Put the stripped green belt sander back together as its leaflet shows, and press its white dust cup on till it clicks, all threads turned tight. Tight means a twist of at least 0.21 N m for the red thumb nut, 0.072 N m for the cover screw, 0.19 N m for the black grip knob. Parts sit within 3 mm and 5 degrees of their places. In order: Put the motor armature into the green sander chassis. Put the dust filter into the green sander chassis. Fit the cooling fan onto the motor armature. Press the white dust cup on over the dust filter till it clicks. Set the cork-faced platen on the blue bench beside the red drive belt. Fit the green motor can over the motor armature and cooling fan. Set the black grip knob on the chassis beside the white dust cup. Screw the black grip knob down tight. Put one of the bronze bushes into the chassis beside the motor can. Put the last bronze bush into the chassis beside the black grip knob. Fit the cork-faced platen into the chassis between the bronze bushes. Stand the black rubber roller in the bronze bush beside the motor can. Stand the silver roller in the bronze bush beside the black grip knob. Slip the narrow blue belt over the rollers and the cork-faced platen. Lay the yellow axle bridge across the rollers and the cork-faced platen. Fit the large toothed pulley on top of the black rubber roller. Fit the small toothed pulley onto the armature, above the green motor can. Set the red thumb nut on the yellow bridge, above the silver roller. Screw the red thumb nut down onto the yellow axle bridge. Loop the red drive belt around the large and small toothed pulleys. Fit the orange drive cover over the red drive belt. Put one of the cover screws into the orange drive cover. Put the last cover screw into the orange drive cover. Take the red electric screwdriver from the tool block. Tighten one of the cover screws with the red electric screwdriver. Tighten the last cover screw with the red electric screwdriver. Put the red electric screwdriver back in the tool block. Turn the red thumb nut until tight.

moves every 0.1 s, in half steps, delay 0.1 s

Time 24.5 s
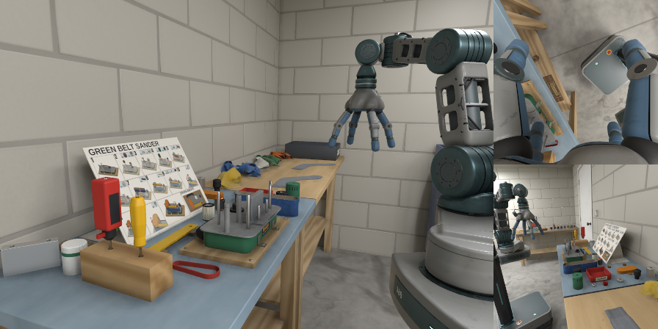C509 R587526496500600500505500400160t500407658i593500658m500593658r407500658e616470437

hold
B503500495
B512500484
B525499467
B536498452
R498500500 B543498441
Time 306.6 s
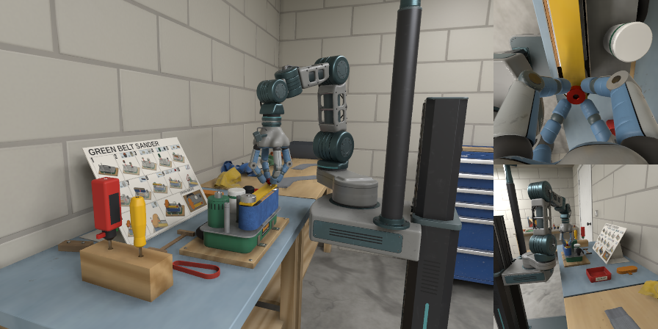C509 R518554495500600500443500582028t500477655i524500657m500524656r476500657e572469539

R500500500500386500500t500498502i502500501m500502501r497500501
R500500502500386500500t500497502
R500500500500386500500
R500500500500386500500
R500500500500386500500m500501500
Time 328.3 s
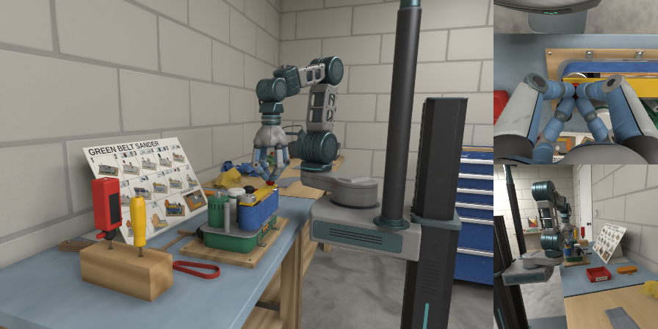C509 R518553495500600500408500460021t500478656i519500655m500518654r484500653e569469542

Rt500494502r483500505
R500512502t500499500i503500501m500504501r481500507
Rm500499500r479500508
Rr477500509
Rt500501500i499500500r475500510
Rr474500510
R499508504r472500511
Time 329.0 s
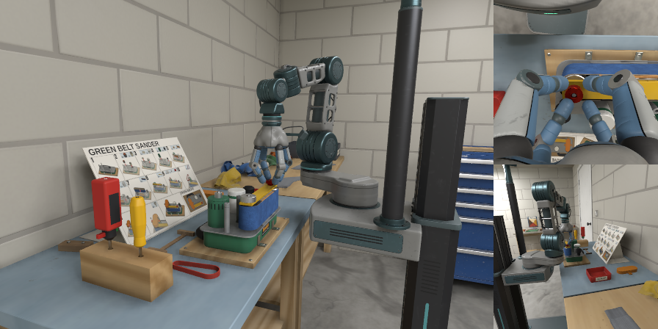C509 R518554494500600500408500460035t500473657i527500658m500527657r482500652e568469542

R499494504r470500511
R496474501498498501500t500494500i506500500m500506500r475500505
R491458487t500482500i518500500m500518500r489500497
R482460473500500500500t500477500i522500500m500523500r494500495
R463476450m500518500r498500496
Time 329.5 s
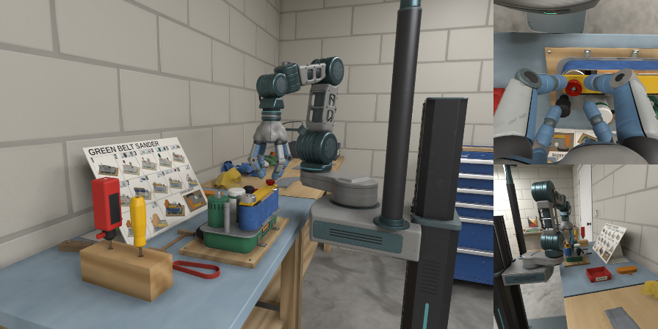C509 R517548493500600499409499460055t500462658i537500658m500536658r451500661e568469541

R447492430
R434502414
R428506405
R427506402i501500500
R429506403
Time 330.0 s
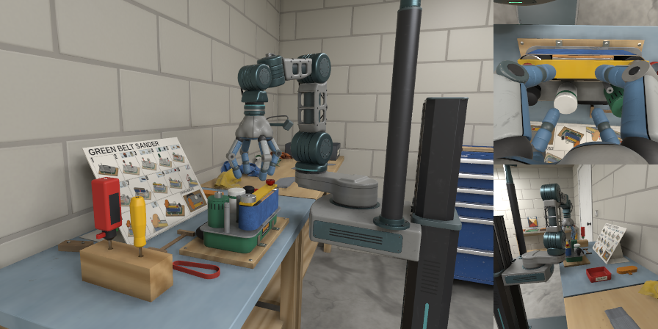C509 R499547470501600500408501460082t500449657i550500658m500550658r450500658e548469522

R429506403
R427508402
R427510402
R428516405499502504500
R433528410e440542416
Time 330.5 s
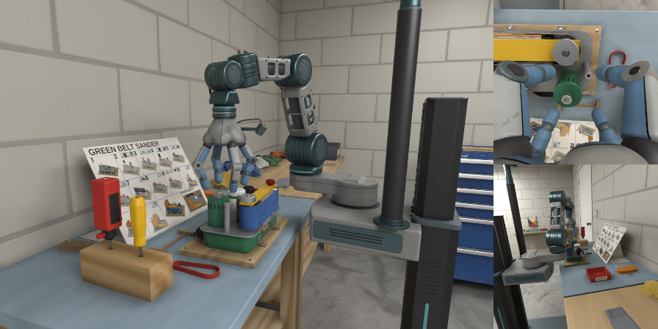C509 R482548447501600500408501460082t500449657i550500658m500550658r450500658e528476497

R441542420
R453560437
R465574450
R475574465
R482566479
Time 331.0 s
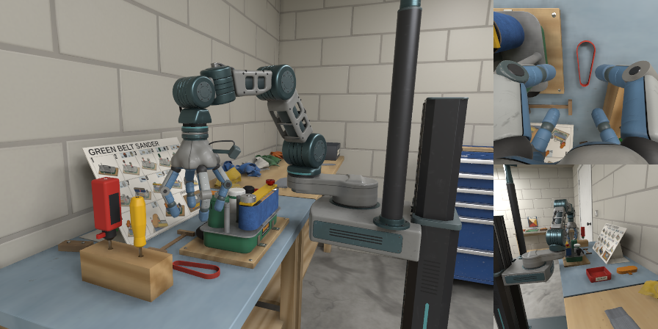C509 R469563430501600501408501461082t500449657i550500658m500550658r450500658e517487481

R489548487
R495532495
R499514498
R500504500
hold
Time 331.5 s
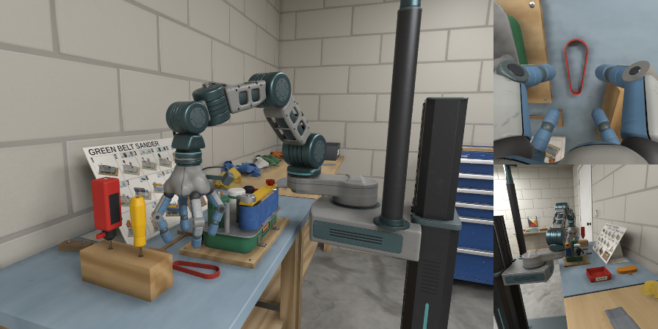C509 R467572427500600500408500461082t500449657i550500658m500550658r450500658e515489478

hold
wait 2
R500502502
R500504502
hold
hold
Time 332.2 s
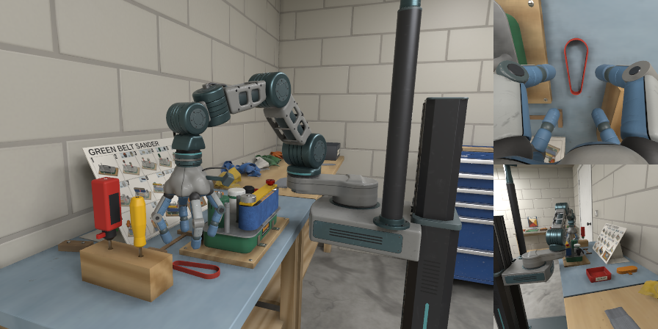C509 R467573427500600500408500460082t500449657i550500658m500550658r450500658e515489479

hold
R500516500
R500534498
R502548499
R502552500
R500554502
